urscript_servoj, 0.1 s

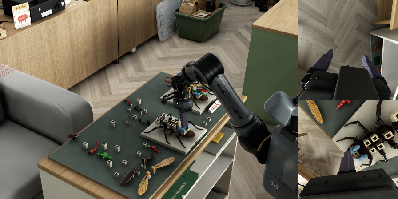R joints 153 23 83 112 50 54 -53, 95 -614 954, 1 26 -97, -14 -96 -26, 0. L joints 22 -10 -37 90 13 -114 26, 462 -37 706, 0 0 -100, 0 -100 0, 94. Torso joints 250. Base. Camera 1135 634 2110, -47 -70 -54, -84 55 2
servoj([2.6753, 0.4083, 1.4537, 1.9618, 0.8702, 0.9346, -0.9318]) # right
rq_move(255) # right
servoj([0.3886, -0.1809, -0.6435, 1.5708, 0.2287, -1.9981, 0.4504]) # left
rq_move(0) # left
set_torso([0.250])
set_base([0.000, 0.000, 0.0000])

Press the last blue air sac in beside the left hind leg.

servoj([2.6575, 0.4291, 1.4589, 1.9768, 0.8722, 0.8911, -0.9771]) # right
set_base([0.000, 0.000, 0.0002])
